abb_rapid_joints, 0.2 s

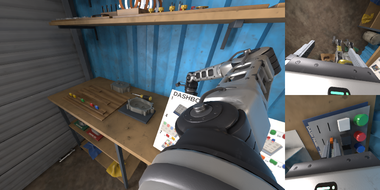R joints 55 112 -95 73 -65 60 -45, 137 -699 69, 0 0 -100, -1 -100 0, 8. L joints -9 127 29 112 130 -90 35, 340 300 354, 0 0 -100, 0 -100 0, 110. Torso joints 461. Base. Head -58 32. Camera 88 -76 506, 45 -72 -53, -85 -53 0
T_ROB_R: MoveAbsJ [55.5,111.7,-94.6,73.4,-64.5,59.8,-45.1], vmax, fine, tool0;
T_ROB_R: g_MoveTo 7.9;
T_ROB_L: MoveAbsJ [-8.5,127.2,29.0,112.4,130.5,-90.3,35.0], vmax, fine, tool0;
T_ROB_L: g_MoveTo 110.0;
Set_torso [461.5];
Set_base [0.0,0.0,0.0];
Set_head [-58.0,32.0];

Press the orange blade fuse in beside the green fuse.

T_ROB_R: MoveAbsJ [55.6,110.6,-96.3,72.5,-63.7,58.3,-45.6], vmax, fine, tool0;
T_ROB_R: g_MoveTo 0.0;
T_ROB_L: MoveAbsJ [-8.6,127.4,29.1,112.3,130.6,-90.3,35.1], vmax, fine, tool0;
Set_head [-57.9,32.0];
